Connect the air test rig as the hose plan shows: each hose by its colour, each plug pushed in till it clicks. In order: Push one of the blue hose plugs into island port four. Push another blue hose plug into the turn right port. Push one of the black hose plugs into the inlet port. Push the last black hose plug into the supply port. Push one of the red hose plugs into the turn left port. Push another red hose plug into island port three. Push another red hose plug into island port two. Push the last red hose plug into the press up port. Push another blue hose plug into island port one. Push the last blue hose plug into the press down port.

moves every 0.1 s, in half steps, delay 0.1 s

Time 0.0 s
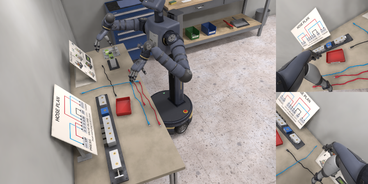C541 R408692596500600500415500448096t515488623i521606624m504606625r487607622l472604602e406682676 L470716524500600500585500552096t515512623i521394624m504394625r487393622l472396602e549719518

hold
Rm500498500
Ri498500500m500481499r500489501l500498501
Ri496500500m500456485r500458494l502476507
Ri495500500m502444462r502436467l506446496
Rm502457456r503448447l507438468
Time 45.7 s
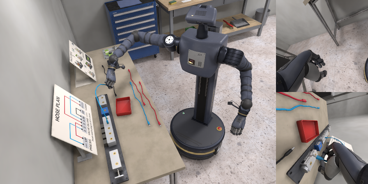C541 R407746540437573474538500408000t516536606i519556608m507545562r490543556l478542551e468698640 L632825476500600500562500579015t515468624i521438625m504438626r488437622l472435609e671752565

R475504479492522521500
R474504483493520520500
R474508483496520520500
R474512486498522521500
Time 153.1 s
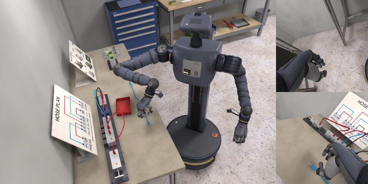C541 R479756469509598484413500451011t518528607i517566607m507543574r490540566l478539560e438710542 L629825459500600500549500587015t515468624i521438625m504438626r488437622l472435609e654752553

R514550528476526489500
R511558515478522491500
R504554507482518492500
R500536503490512495500
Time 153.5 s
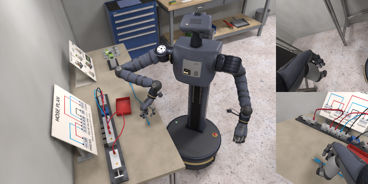C541 R482766473512593466405500468011t518528607i517566607m507543574r490540566l478539560e439719548 L629825459500600500549500587015t515468624i521438625m504438626r488437622l472435609e654752553

R500514500
hold
hold
R500500500
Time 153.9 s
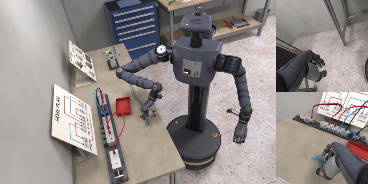C541 R482769473512592463404500471011t518528607i517566607m507543574r490540566l478539560e440722550 L629825459500600500549500587015t515468624i521438625m504438626r488437622l472435609e654752553

hold
R499504499e497496500
R492524494
R486542491499500501500
R490546493
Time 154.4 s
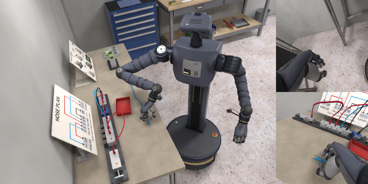C541 R481773472512592463404500471011t518528607i517566607m507543574r490540566l478539560e440722550 L629825459500600500549500587015t515468624i521438625m504438626r488437622l472435609e654752553

R496536496
R499520499
hold
hold
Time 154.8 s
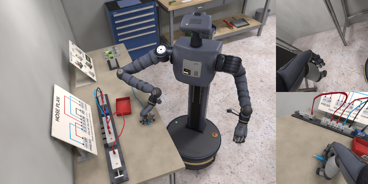C541 R480779471511592462404500471011t518529606i517566607m507543574r490540566l478539560e441725551 L629825459500600500549500587015t515468624i521438625m504438626r488437622l472435609e654752553

hold
Rt499503500i500495500
hold
Rt499504500
Ri501496500
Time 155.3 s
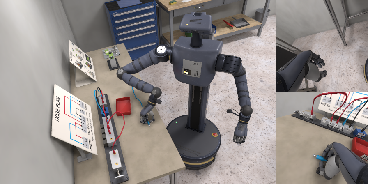C541 R480779471511592462404500471007t518531606i518562607m507543574r490540566l478539560e441725551 L629825459500600500549500587015t515468624i521438625m504438626r488437622l472435609e654752553

Rt500502501i501496501
Rt500502501i501496501
Rt500503501i500496501
R500506500t500503499i500496498r500500499
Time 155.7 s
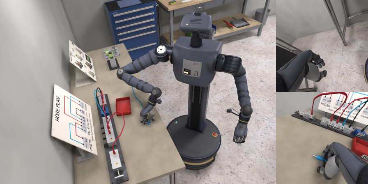C541 R480779471511592462404500471003t518533606i519558608m507543574r490540566l478539560e441725551 L629825459500600500549500587015t515468624i521438625m504438626r488437622l472435609e654752553

Rt501512493i502488492m500500497r500500497l501500498
Rt502520487i504482486
R500492500t502521487i504481486m500500497r500500497l501500497e497490494
R501468501t502521487i504479486m500500497r500500497
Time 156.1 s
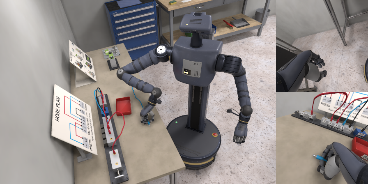C541 R480779471511592462404500471000t518535605i519557606m507543572r490540564l479539558e441725551 L629825459500600500549500587015t515468624i521438625m504438626r488437622l472435609e654752553

R509442492501494501500t502520489i504480488m500500497r500500497l501500497
R524426478504486502500t501515491i503484490m500500497r500500497
R541432459507482502500t501511494i502488493m500500497r500500497l500500498e504476439
R558452442508480503500t501509495i502490494m500500497r500500497l500500498e517484412
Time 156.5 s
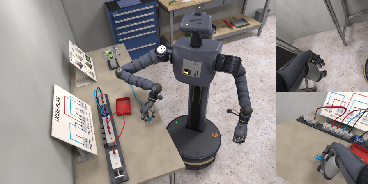C541 R484766468513593465406500465000t518536606i519557608m507544568r491540560l479539555e440721547 L629825459500600500549500587015t515468624i521438625m504438626r488437622l472435609e654752553

R570470431508478503500m500500497l500500498e530492399
R575482425507478505500m500500497r500501498l500501498e541500397
R575488425507478505500e548500402
R575490428506478503500m500501498l500501499e551494410
